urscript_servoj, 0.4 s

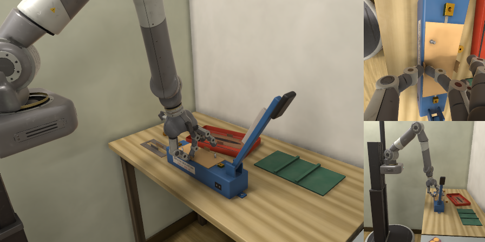R joints 26 44 10 128 35 -7 -47, 504 -118 94, 24 -2 -97, 97 -9 24, 1, tips 0 -13 176, 30 95 176, 0 11 178, -30 95 176. Torso joints 885. Base. Camera -111 -789 593, 61 69 -38, 72 -68 -8
servoj([0.4472, 0.7661, 0.1670, 2.2304, 0.6175, -0.1154, -0.8117])
rq_move(254)
set_thumb([0.000, -0.013, 0.176])
set_index([0.030, 0.095, 0.176])
set_middle([0.000, 0.011, 0.178])
set_ring([-0.030, 0.095, 0.176])
set_torso([0.885])
set_base([0.000, 0.000, 0.0000])

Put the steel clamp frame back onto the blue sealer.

servoj([0.4442, 0.7671, 0.1655, 2.2306, 0.6184, -0.1182, -0.8104])
rq_move(231)
set_thumb([0.000, -0.020, 0.176])
set_index([0.030, 0.114, 0.166])
set_middle([0.000, 0.018, 0.178])
set_ring([-0.030, 0.116, 0.165])
